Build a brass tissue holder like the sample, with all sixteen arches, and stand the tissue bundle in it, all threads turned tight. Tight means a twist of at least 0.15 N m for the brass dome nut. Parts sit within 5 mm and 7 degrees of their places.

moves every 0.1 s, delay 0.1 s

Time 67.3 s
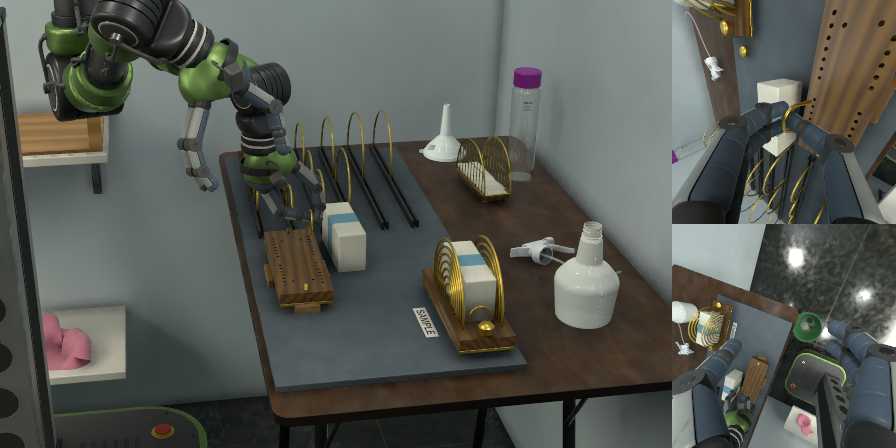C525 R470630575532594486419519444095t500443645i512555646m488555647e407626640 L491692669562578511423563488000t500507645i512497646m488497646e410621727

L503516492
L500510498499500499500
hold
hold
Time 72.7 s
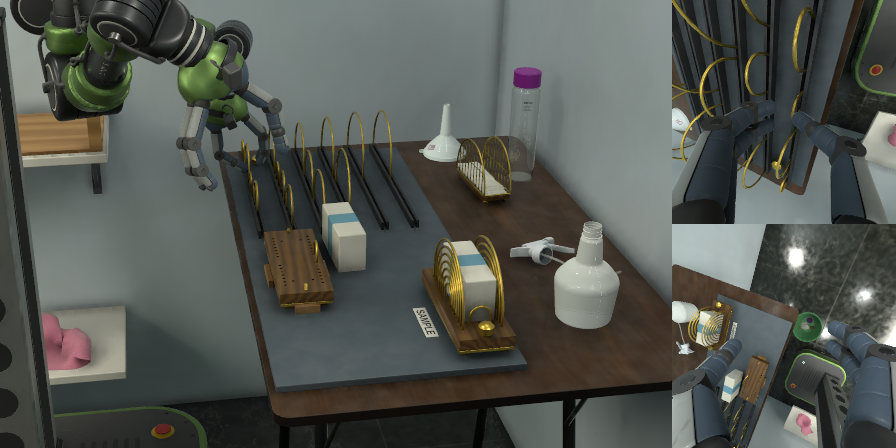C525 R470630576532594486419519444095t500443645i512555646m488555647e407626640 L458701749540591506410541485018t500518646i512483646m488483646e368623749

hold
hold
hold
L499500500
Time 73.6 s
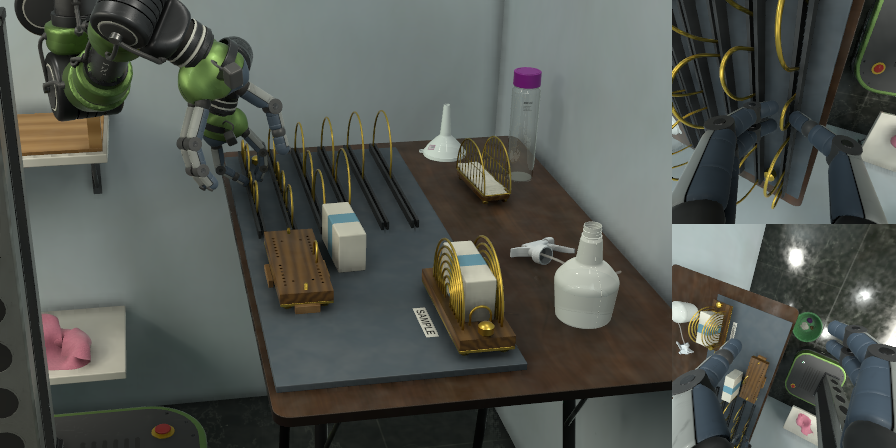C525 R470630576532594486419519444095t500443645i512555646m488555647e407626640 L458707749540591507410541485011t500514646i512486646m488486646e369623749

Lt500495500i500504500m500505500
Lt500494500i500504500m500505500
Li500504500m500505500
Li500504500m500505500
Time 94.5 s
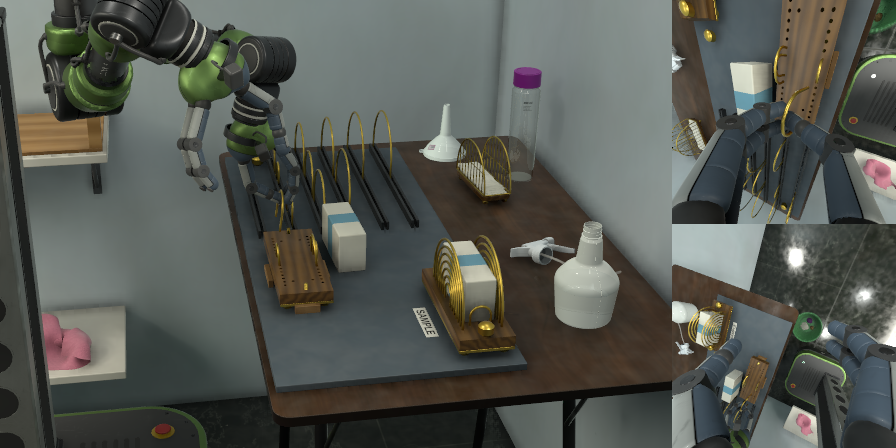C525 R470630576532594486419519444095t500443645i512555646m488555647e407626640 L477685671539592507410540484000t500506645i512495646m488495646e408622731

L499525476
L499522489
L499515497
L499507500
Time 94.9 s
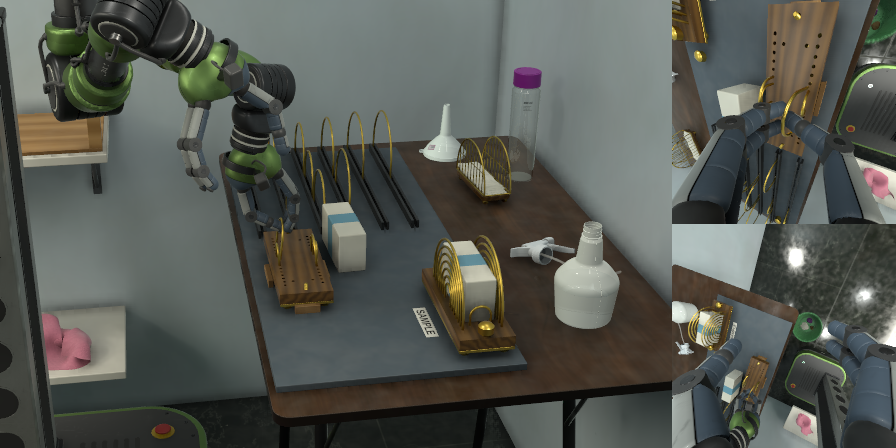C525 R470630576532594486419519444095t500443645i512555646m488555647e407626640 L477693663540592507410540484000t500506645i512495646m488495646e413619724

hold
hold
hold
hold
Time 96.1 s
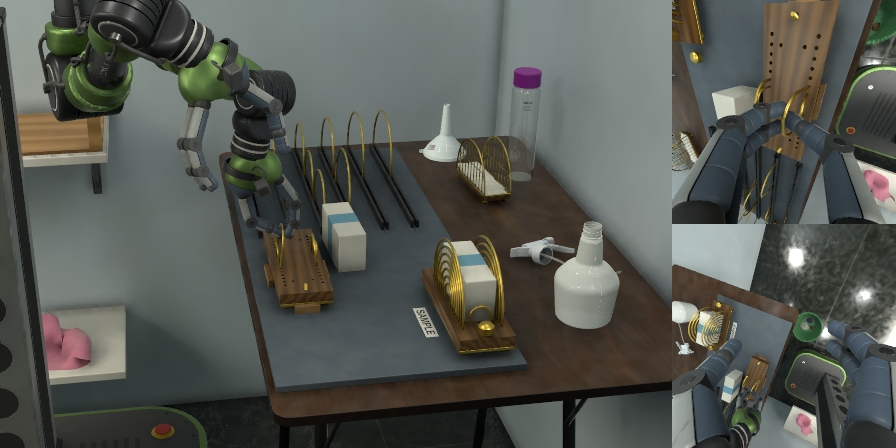C525 R470630576532594486419519444095t500443645i512555646m488555647e407626640 L478695663540591507410541484000t500506645i512495646m488495646e413619723

L498507501
L498505501
hold
hold
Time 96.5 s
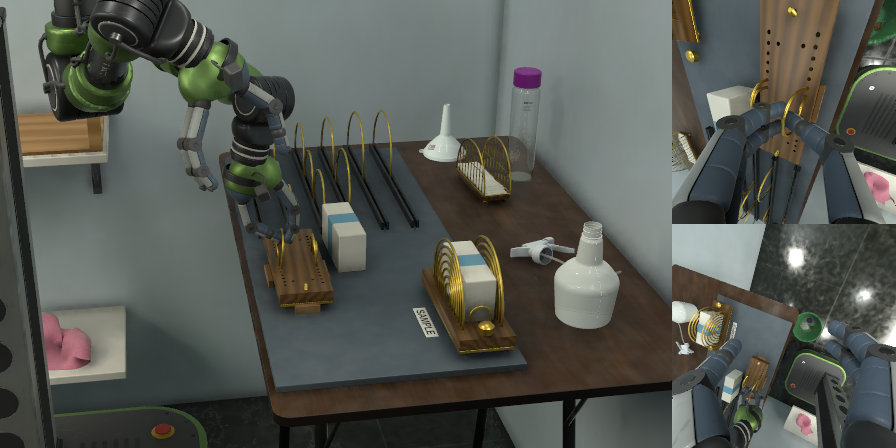C525 R470630576532594486419519444095t500443645i512555646m488555647e407626640 L477697663540591507410541483000t500506645i512495646m488495646e413619723

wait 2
Lt500503500i500497500m500497500
Lt500510501i500489501m500490501
Lt500515501i500485501m500485501
Lt500513501i500487501m500487501
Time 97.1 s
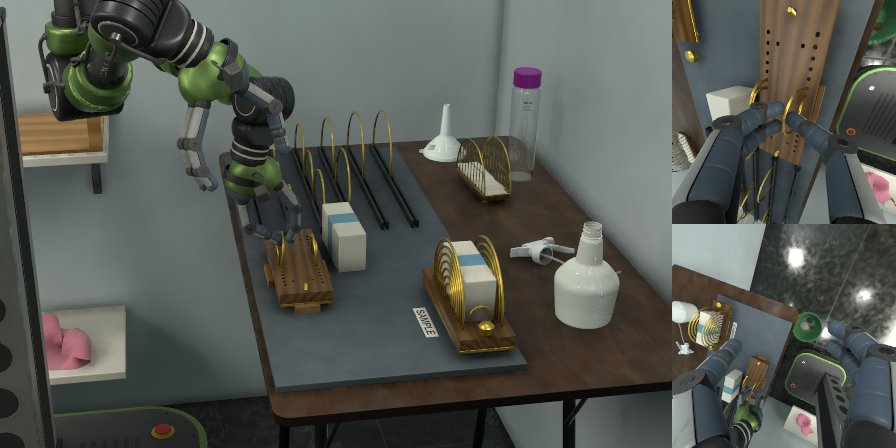C525 R470630576532594486419519444095t500443645i512555646m488555647e407626640 L477697663540591507410541483004t500511645i512490646m488490646e413619723

Lt500512501i500492500
Lt500512501
Lt500512502
L498502501t500512503
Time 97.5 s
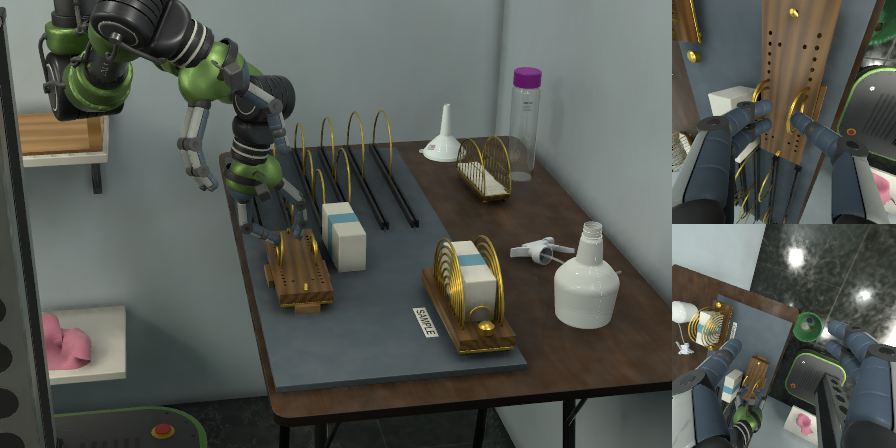C525 R470630576532594486419519444095t500443645i512555646m488555647e407625640 L478697663540591507410541483020t500517643i512479647m488479647e413619723

Lt500513503
Lt500513503
Lt500514504
Lt500514504
Lt500515504
Lt500516504
L496501501t500516504
L493496501t500517504
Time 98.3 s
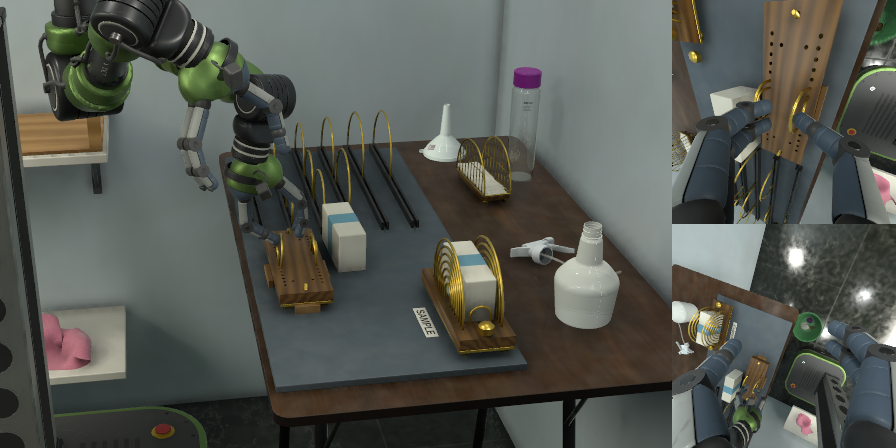C525 R470630576532594486419519444095t500443645i512555646m488555647e407625640 L478696663541591507410541483023t500519644i512479647m488479647e413618723

L491492500
L491490500t500510502
L494488499500500500500t500493499
Lt500489498
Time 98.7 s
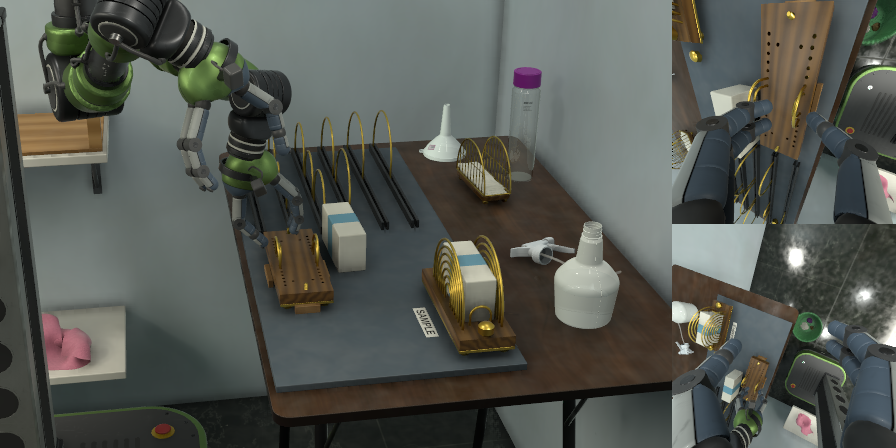C525 R470630575532594486419519444095t500443645i512555646m488555647e407626640 L476694662540591507410541484038t500534648i512479647m488479647e412619724

Lt500490498
hold
L499499501
hold
L499497501t500495500i500504500m500504500
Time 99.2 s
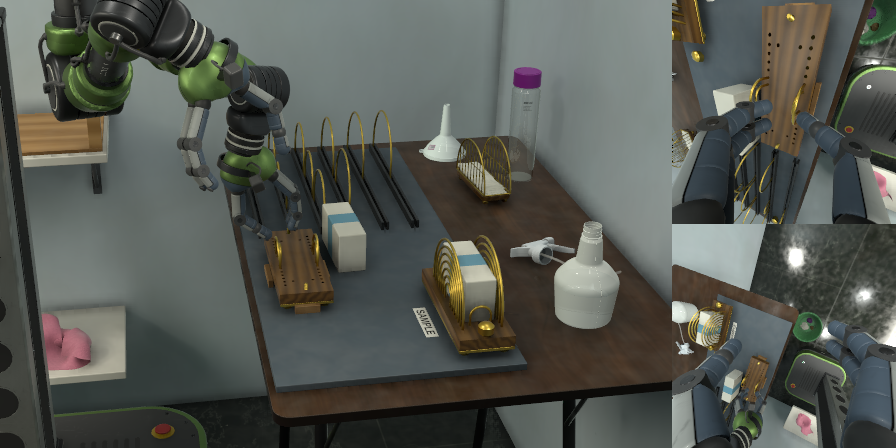C525 R470630576532594486419519444095t500443645i512555646m488555647e407626640 L476693662540591507410541484027t500523646i512479647m488479647e412619724

L499488501t500493498i500505499m500505499
L499477503t500497500i500503500m500503500
L500468511t500493497i500505498m500506498
L501467524500500501500t500487495i500510497m500511496
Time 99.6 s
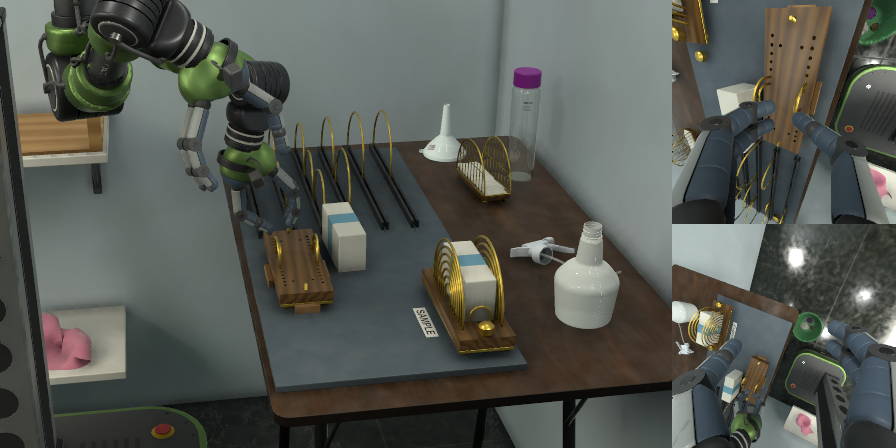C525 R470630576532594486419519444095t500443645i512555646m488555647e407626640 L476690662540591507410541484018t500517645i512483646m488483646e411620724

L502477542t500501501i500500501m500499501
L503490558500500502500m500496502
L503502568500501502500t500508503i500495502m500494502
L504508571500501503500
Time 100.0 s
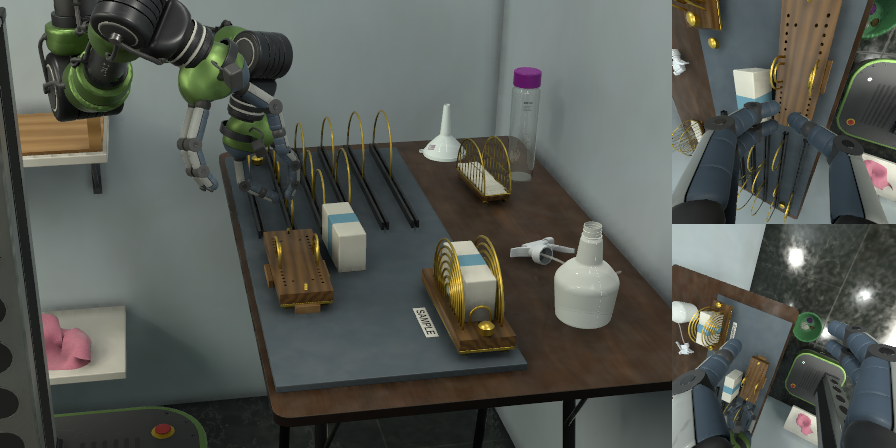C525 R470630576532594486419519444095t500443645i512555646m488555647e407626640 L476682673539592507410539484012t500514645i512486646m488486646e407622732

L504511572
L504512572500500502500
L504513571500500502500
L503516568500500502500
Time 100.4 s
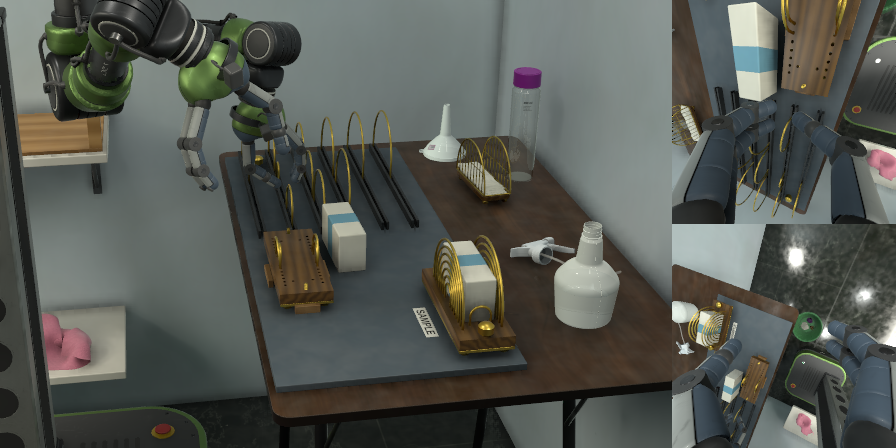C525 R470630576532594486419519444095t500443645i512555646m488555647e407626640 L477685696536593506408537484017t500518645i512483647m488483647e400625742

L502526554500500502500
L501535538
L500538520
L499534509501500500500
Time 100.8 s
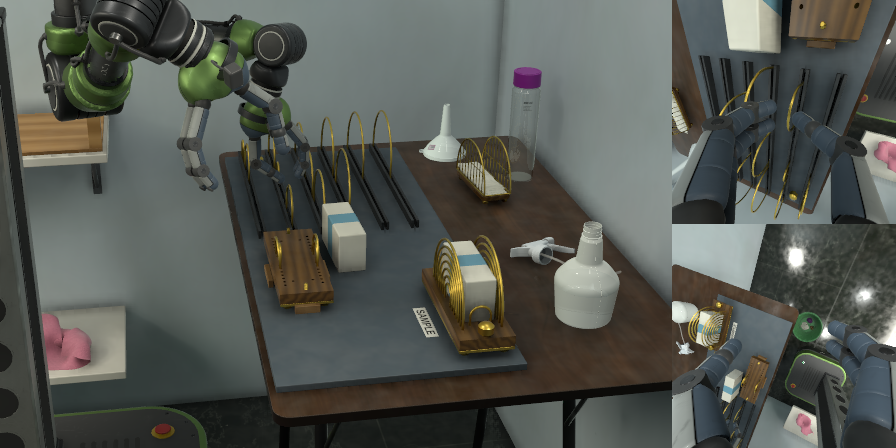C525 R470630576532594486419519444095t500443645i512555646m488555647e407626640 L478692715534594505407534484018t500518645i512483647m488483647e395625746

L499522503
L499511501
hold
hold
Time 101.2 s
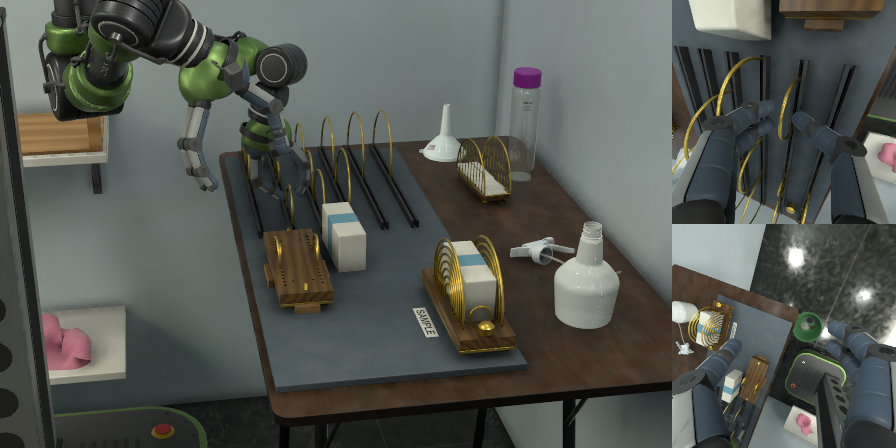C525 R470630576532594486419519444095t500443645i512555646m488555647e407626640 L478701717534594506407534484018t500518645i512483647m488483647e396625746

hold
hold
L499500503t500495500i500505500m500505500
L498500505
Lt500495500i500505500m500505500
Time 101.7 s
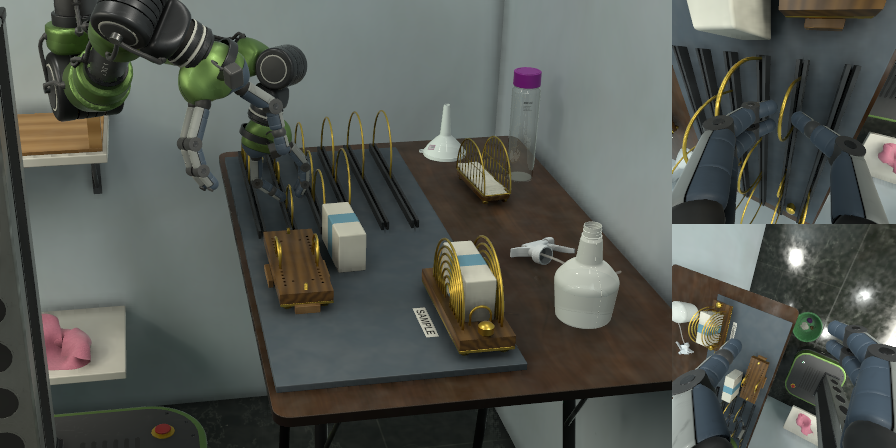C525 R470630576532594486419519444095t500443645i512555646m488555647e407626640 L478701717534594506407534484013t500516645i512485647m488485647e396625746

Lt500495500i500506500m500505500
Lt500495500i500506500m500505500
L499499501t500495500i500506500m500505500
Lt500495500i500505500m500505500
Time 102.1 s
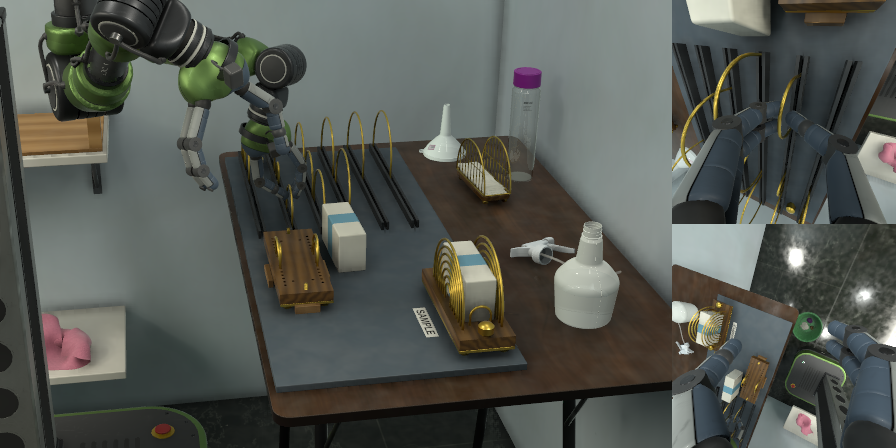C525 R470630576532594486419519444095t500443645i512555646m488555647e407626640 L478701718534594506407534484001t500510645i512492647m488491647e396625746

Lt500498499i500502499m500502499
L499494501t500497499i500503499m500503499
L499488500t500497499i500503499m500503499
L500478497i500503499
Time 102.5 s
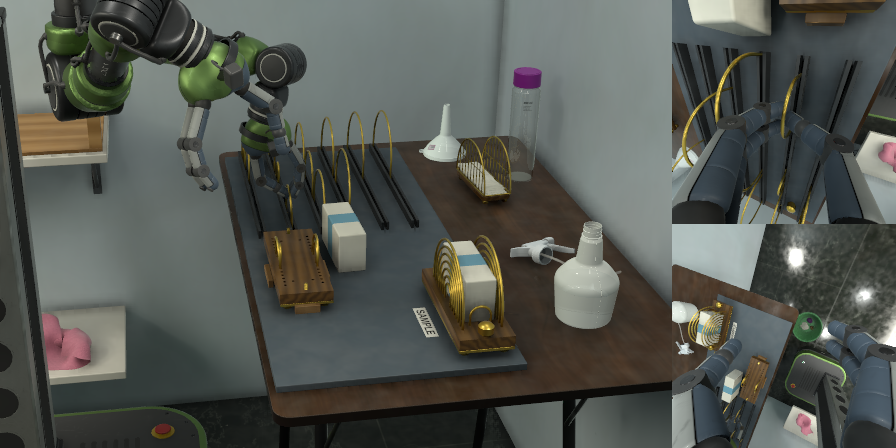C525 R470630576532594486419519444095t500443645i512555646m488555647e407626640 L478701718534594506407534485000t500506645i512495646m488494646e395625746

L501469491
L504464480
L507463467
L511466454
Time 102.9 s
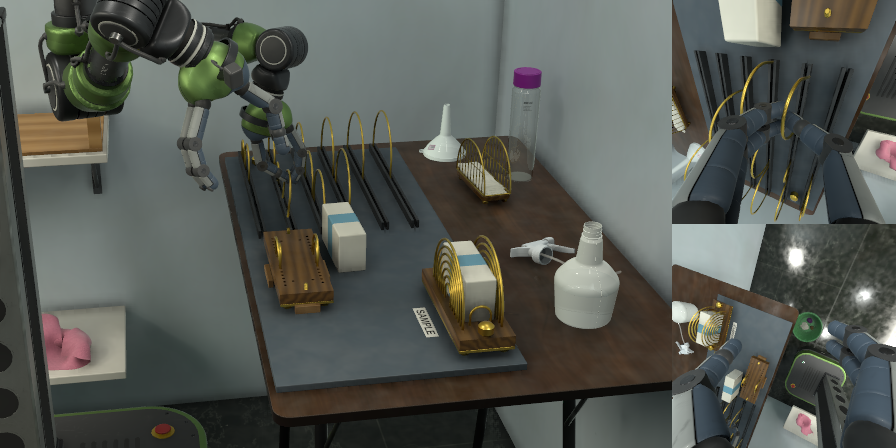C525 R470630576532594486419519444095t500443645i512555646m488555647e407626640 L479691715534594506407534484000t500506645i512496646m488495646e396625746

L513470444
L514475438
L514478435
L515481434
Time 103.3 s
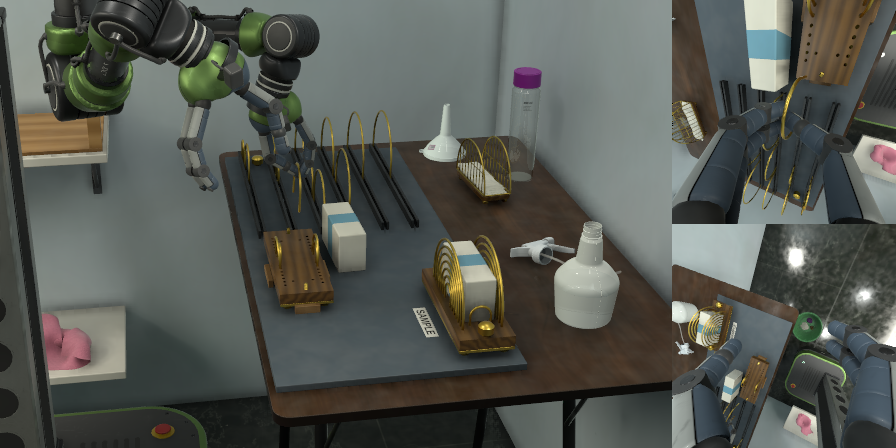C525 R470630576532594486419519444095t500443645i512555646m488555647e407626640 L484682697534594506407534485000t500506645i512496646m488495646e405624740

L515485434
L514497438
L512509444
L509523457
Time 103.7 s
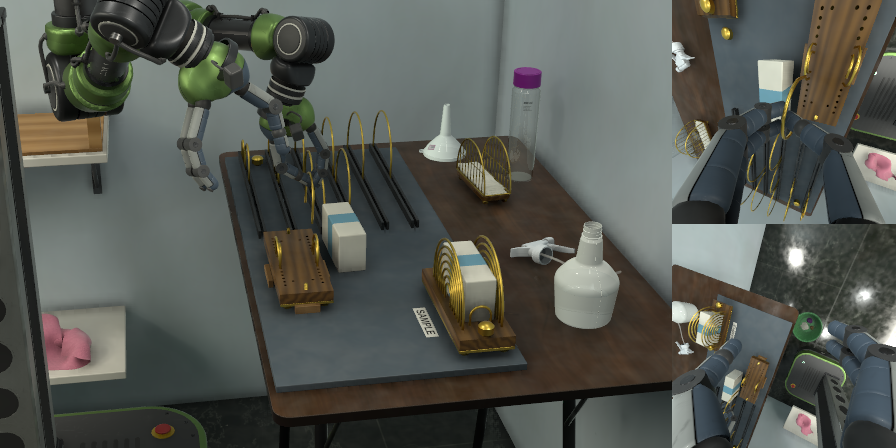C525 R470630576532594486419519444095t500443645i512555646m488555647e407626640 L489679676534594507407534485000t500506645i512496646m488495646e416619729

L506532469
L502532483
L500526493
L499515499
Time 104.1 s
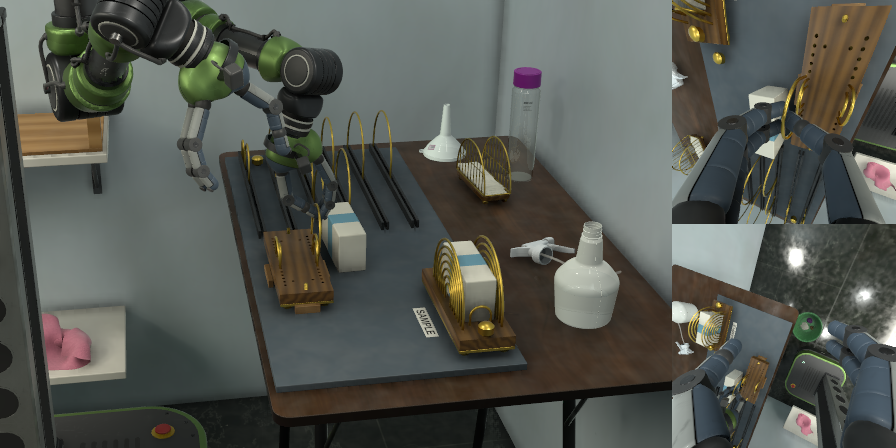C525 R470630576532594486419519444095t500443645i512555646m488555647e407626640 L492688666533594507407534485000t500506645i512496646m488495646e424614720

L499507501
hold
hold
hold
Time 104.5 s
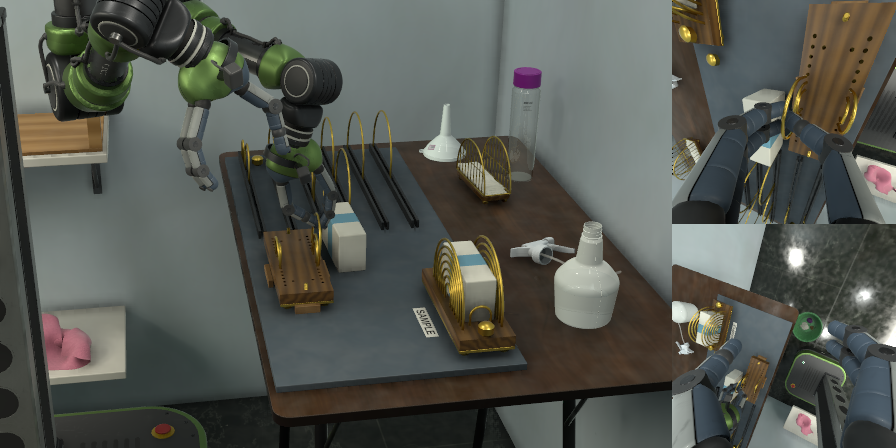C525 R470630576532594486419519444095t500443645i512555646m488555647e407626640 L492691665534594506407534484000t500506645i512496646m488495646e425613719

hold
hold
hold
L498500500
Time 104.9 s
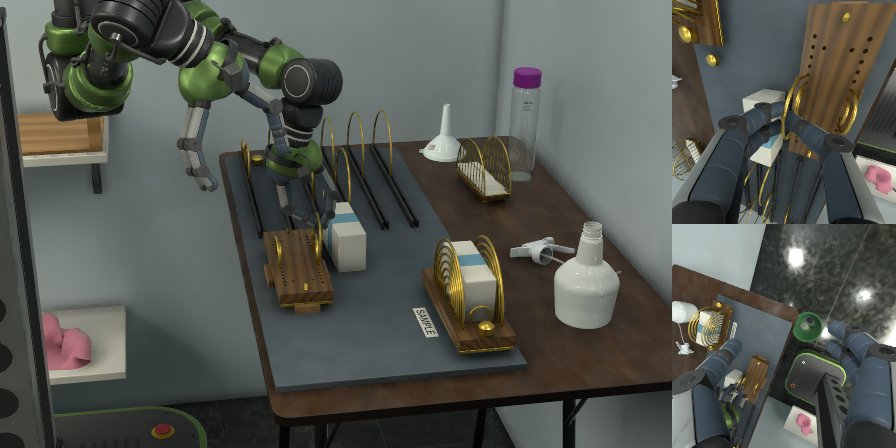C525 R470630576532594486419519444095t500443645i512555646m488555647e407626640 L492691665534594506407534484000t500506645i512496646m488495646e425613719

hold
L498500499
L499502499
L499505500
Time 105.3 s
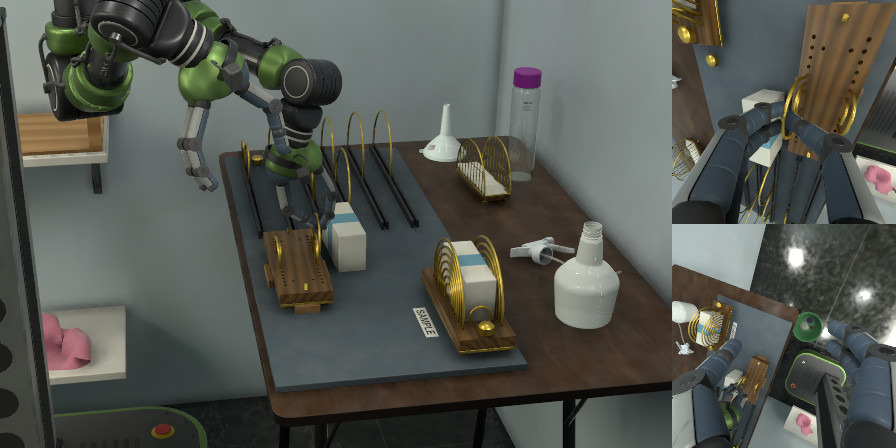C525 R470630576532594486419519444095t500443645i512555646m488555647e407626640 L492691665534594506407534484000t500506645i512496646m488495646e425613719

L499507501
L499507501
L499505501
hold
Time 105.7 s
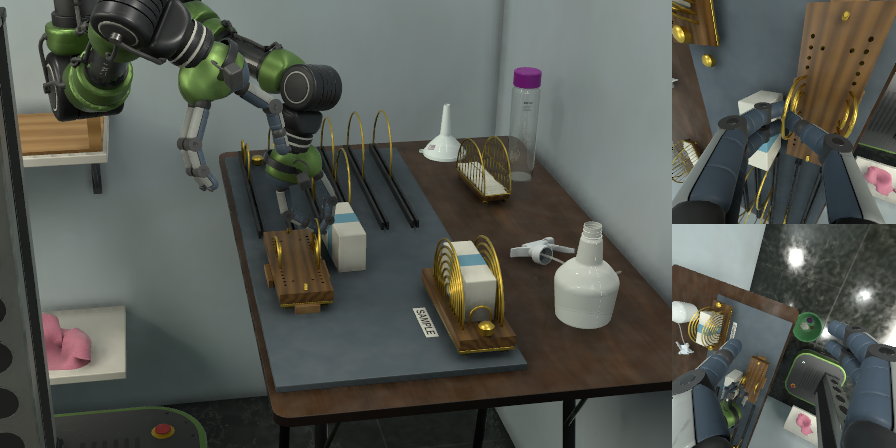C525 R470630576532594486419519444095t500443645i512555646m488555647e407626640 L492694665534594506407534484000t500506645i512496646m488495646e425613718

hold
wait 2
Lt500502500i500498500m500498500
Lt500509500i500491500m500491500
Lt500514500i500486500m500487500
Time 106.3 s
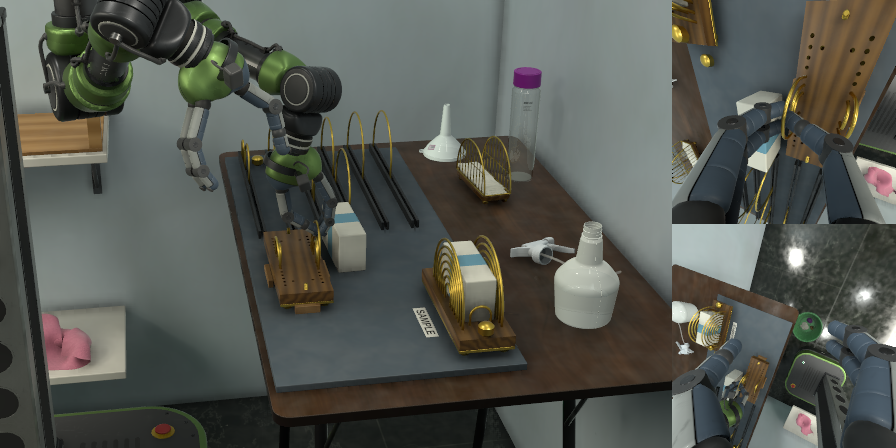C525 R470630576532594486419519444095t500443645i512555646m488555647e407626640 L492694665534594506407534484000t500507645i512495646m488494646e425613718

Lt500513500i500487500m500488500
Lt500511501
Lt500509501
L499499500t500502501
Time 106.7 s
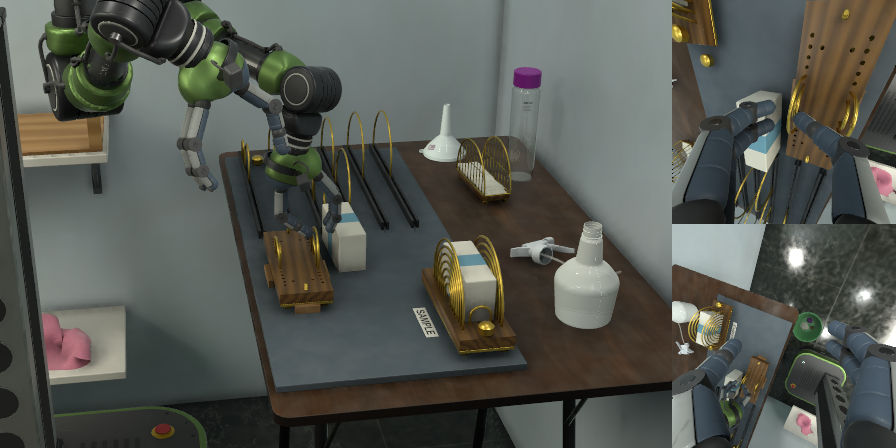C525 R470630576532594486419519444095t500443645i512555646m488555647e407626640 L492694665534594506407534484022t500521645i512482646m488482646e425613718

Lt500499500
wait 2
L496490500t500497500i500502500m500502500
L493480501t500495498i500504499m500503499
L491466505t500498500i500502500m500502500
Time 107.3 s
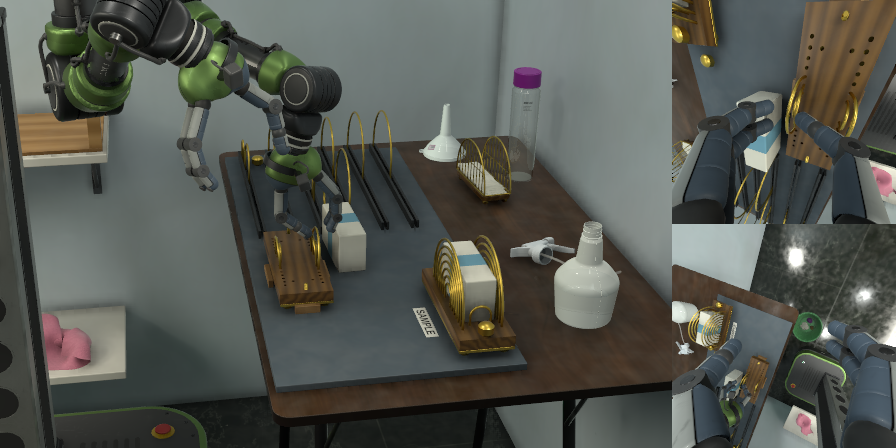C525 R470630576532594486419519444095t500443645i512555646m488555647e407626640 L491694665534594506407534484022t500520645i512481646m488481646e425613718

L491459514t500494498i500505499m500504499
L488463532t500501501i500500501m500500501
L484475550t500496499i500504499m500503499
L480488564t500503502i500498501m500498501
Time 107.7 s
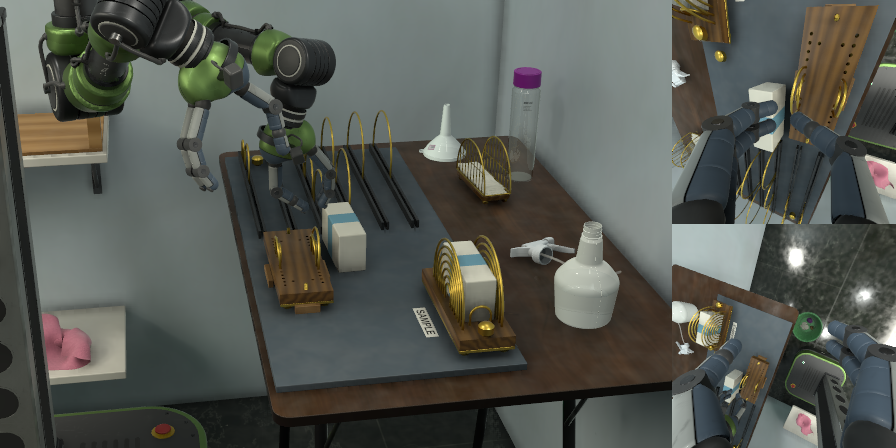C525 R470630576532594486419519444095t500443645i512555646m488555647e407626640 L489682668534594505407534484014t500516644i512485646m488485646e420617723

L478496570499499499500t500502501
L477501573499499497500m500498501
L476503572498499496500
L476504572498499495500
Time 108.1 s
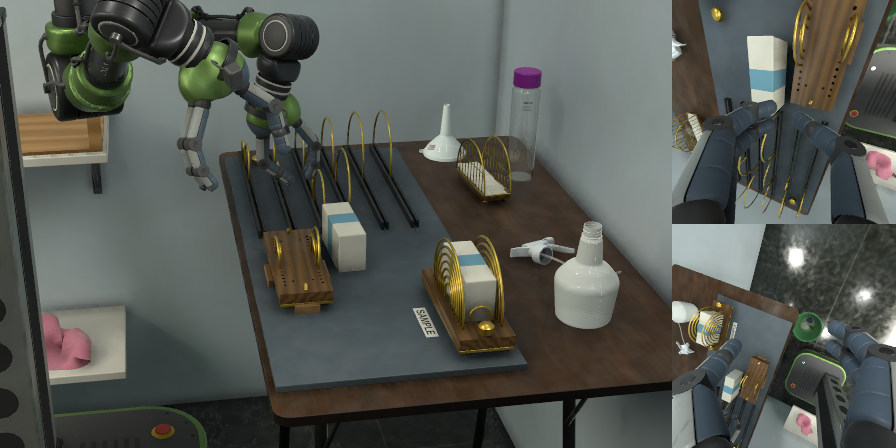C525 R470630576532594486419519444095t500443645i512555646m488555647e407626640 L482680689535594505408535484017t500518645i512484647m488483646e407623737

L477504571499499496500
L477504571500499496500
L477503571501499496500
L477503571
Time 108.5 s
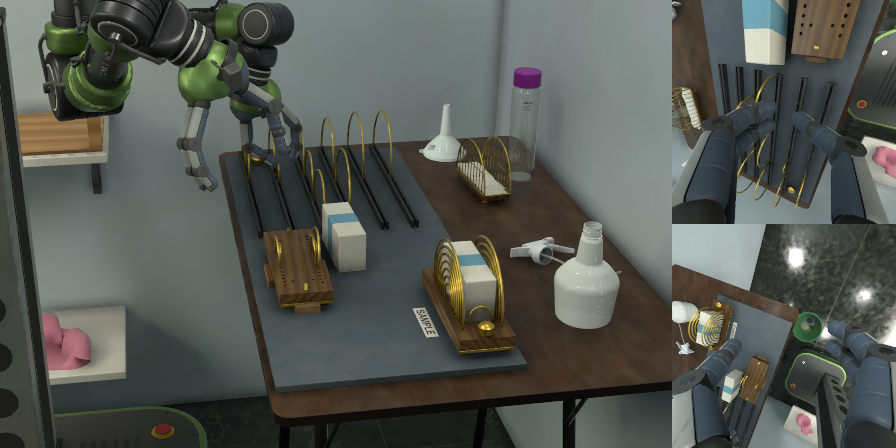C525 R470630576532594486419519444095t500443645i512555646m488555647e407626640 L474681712539592503410539482018t500518645i512483647m488483647e390626748

L477503571502500497500
L477504571
L477504571503500499500
L477504571504500500500
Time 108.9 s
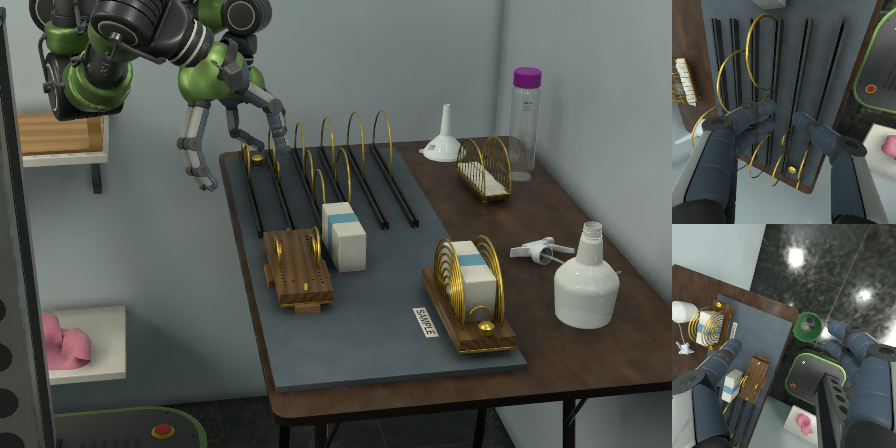C525 R470630576532594486419519444095t500443645i512555646m488555647e407626640 L467682735542591504411542482018t500518645i512483647m488483647e374624751

L477505570504501501500
L478509569503501503500
L480516565502500506500
L485530549501500507500
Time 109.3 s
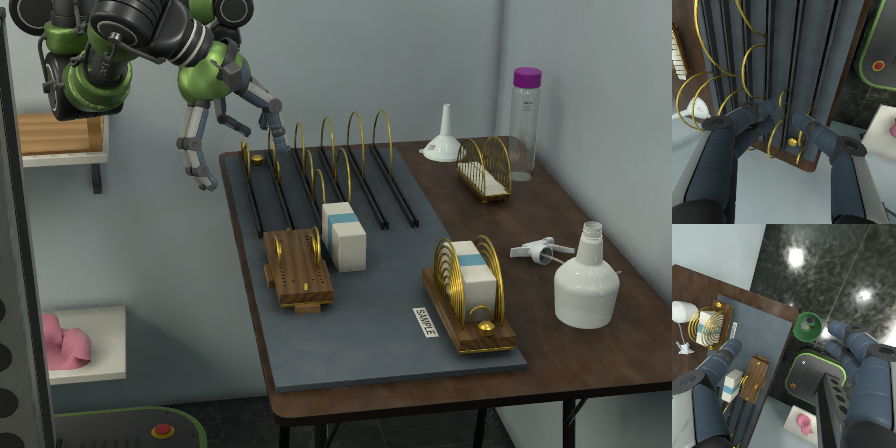C525 R470630576532594486419519444095t500443645i512555646m488555647e407626640 L459684758541591506410542485018t500518645i512483647m488483647e366623746

L492542531500500507500
L496545515
L499539506
L499525502
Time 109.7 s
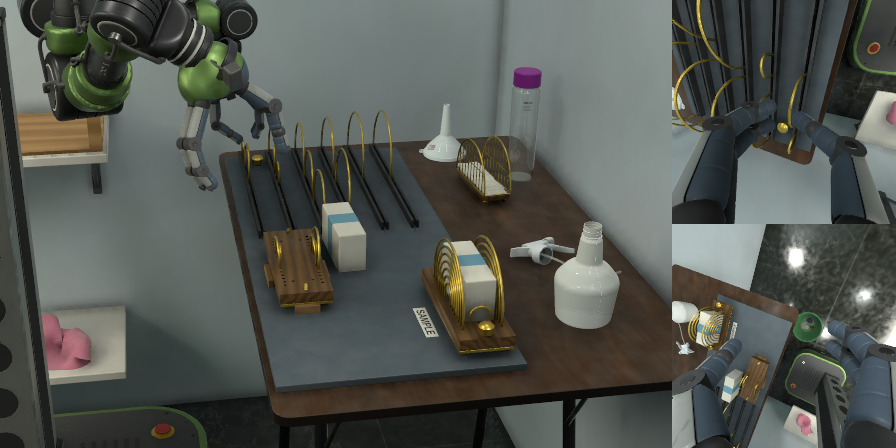C525 R470630576532594486419519444095t500443645i512555646m488555647e407626640 L455695770535594505408535485018t500518645i512483647m488483647e371624743

hold
hold
hold
L499500500
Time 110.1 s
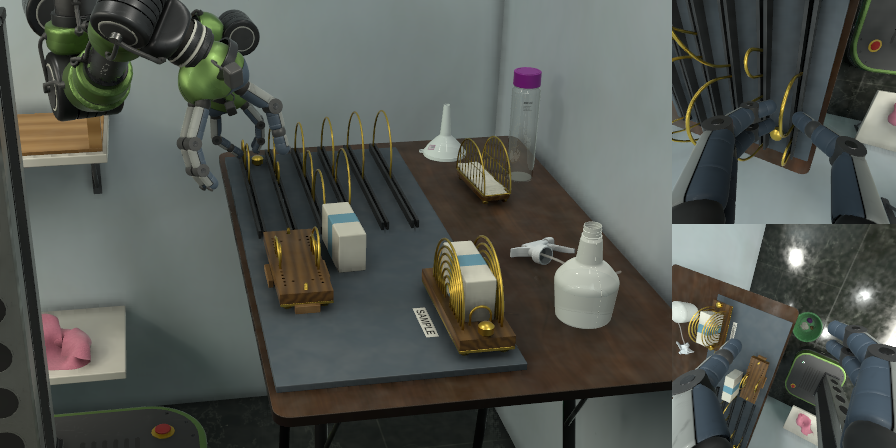C525 R470630576532594486419519444095t500443645i512555646m488555647e407626640 L455701771534594506407534485018t500518645i512483647m488483647e372624743

hold
L499500499t500495500i500505500m500505500
L499500498
Lt500495500i500506500m500505500
L500499499t500495500i500506500m500505500
Lt500495500i500506500m500505500
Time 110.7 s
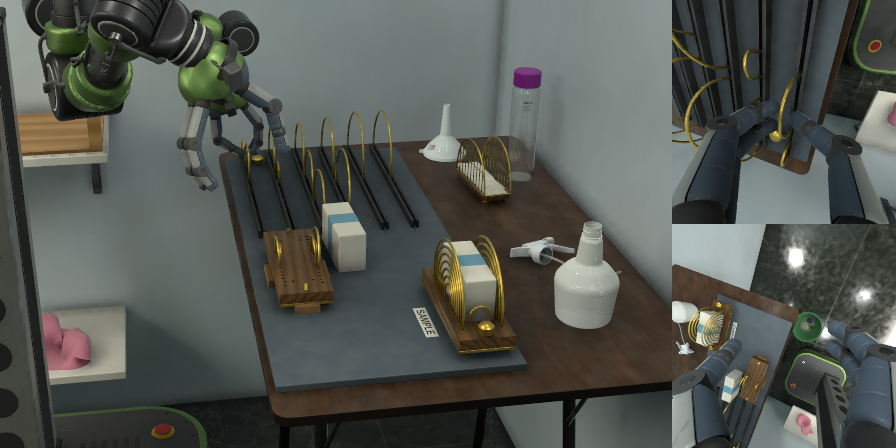C525 R470630576532594486419519444095t500443645i512555646m488555647e407626640 L455701770534594506407534485009t500513645i512488647m488487647e372624743

Lt500495500i500506500m500505500
Lt500495500i500505500m500505500
L499500500t500498499i500502499m500502499
L499497500t500496499i500504499m500503499
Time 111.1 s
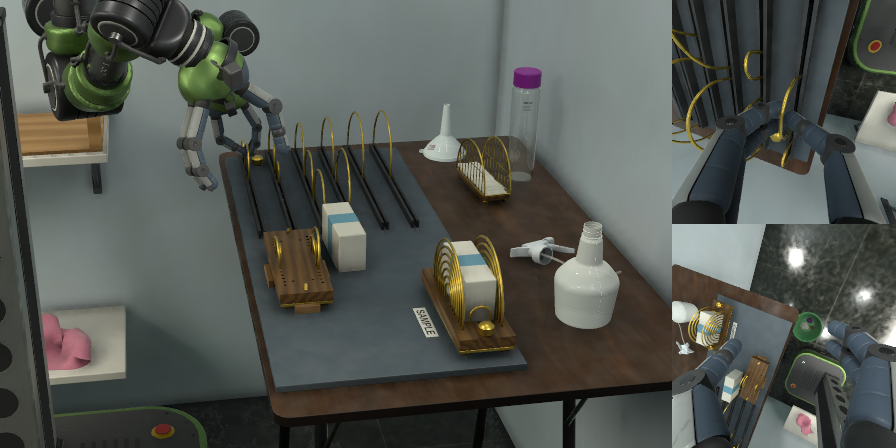C525 R470630576532594486419519444095t500443645i512555646m488555647e407626640 L455701770534594506407534485000t500508646i512494647m488493647e372624743

L499492500t500497499i500503499m500503499
L499483499t500497499i500503499
L500472498
L501465491500500499500
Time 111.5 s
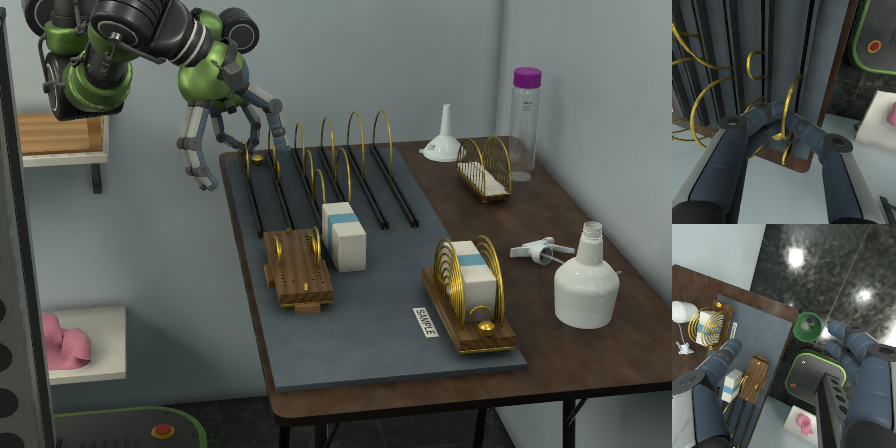C525 R470630576532594486419519444095t500443645i512555646m488555647e407626640 L455699770534594506407534485000t500506645i512496647m488495646e372624743

L503462480501500496500
L505466465501500494500
L507473451500499493500
L509481440498499494500
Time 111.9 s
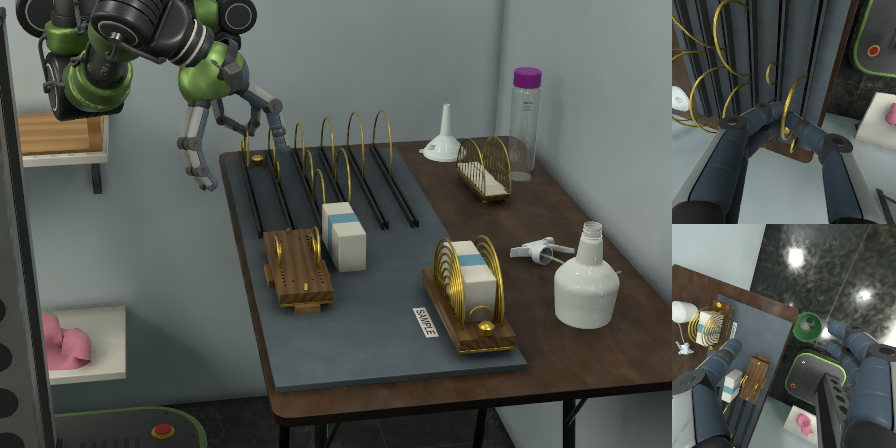C525 R470630576532594486419519444095t500443645i512555646m488555647e407626640 L456688765537593507408537485000t500505645i512496647m488495646e368623744

L510487435497499496500
L511491432
L512493431497500499500
L512494431497500500500
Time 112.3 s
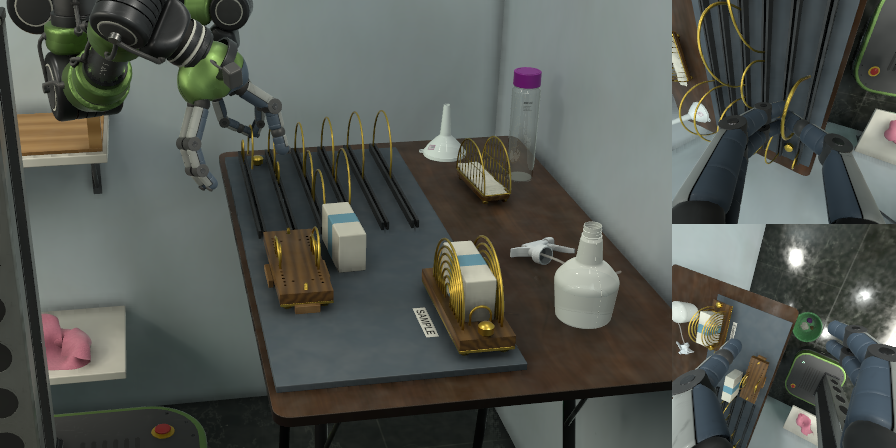C525 R470630576532594486419519444095t500443645i512555646m488555647e407626640 L460682745542591506411542483000t500505645i512496647m488495646e367623750

L512494431497499501500
L512494430497500502500
L512494430498500503500
L512494430
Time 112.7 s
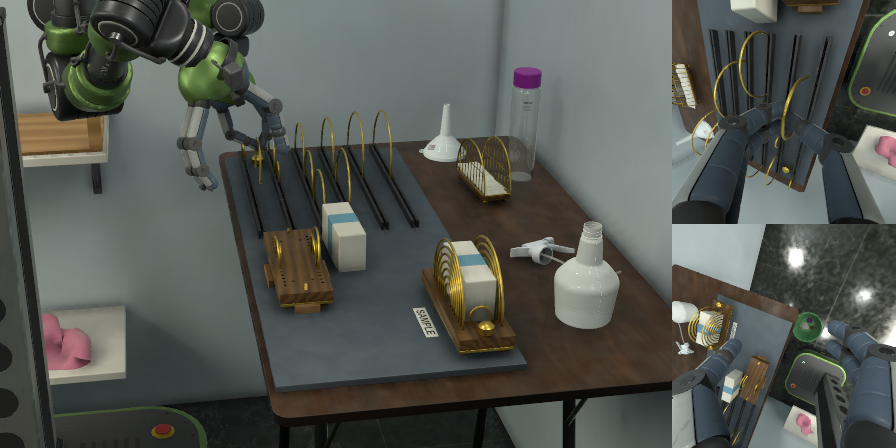C525 R470630576532594486419519444095t500443645i512555646m488555647e407626640 L465680722541591505411541482000t500505645i512496647m488495646e377625753

L512493430499500503500
L512493430500501504500
L512493430501501504500
L512494431502501504500
